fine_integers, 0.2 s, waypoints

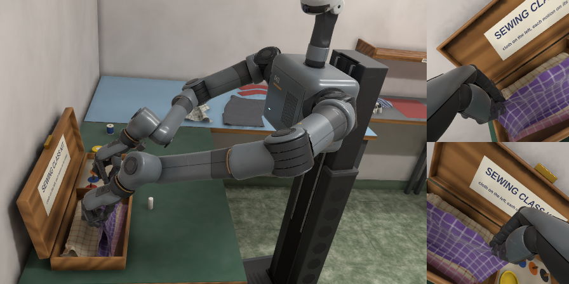R 673 -7 924, 2 7 -100, 98 -18 0, 0, tips 15 43 123, 24 53 126, 6 57 122, -14 43 56. L 706 182 924, -1 -6 -100, -98 17 0, 0, tips 17 -41 123, 24 -54 125, 6 -51 124, -14 -42 56. Camera 715 984 1625, -31 -82 -48, -95 29 12
67349,-709,92368,-23780,-19869,-860,0,1454,4313,12288,2394,5254,12556,560,5691,12166,-1355,4265,5618,70563,18186,92387,19917,-23728,571,0,1739,-4084,12299,2413,-5439,12501,560,-5121,12369,-1353,-4246,5619

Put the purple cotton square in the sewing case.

67942,-821,91646,-23729,-19824,-934,0,1963,6156,11529,2292,3829,12041,560,5487,12118,-1330,4167,5711,71080,18033,91764,20014,-23619,691,0,1940,-5826,11583,2316,-4505,12118,560,-4510,12011,-1342,-4251,5611
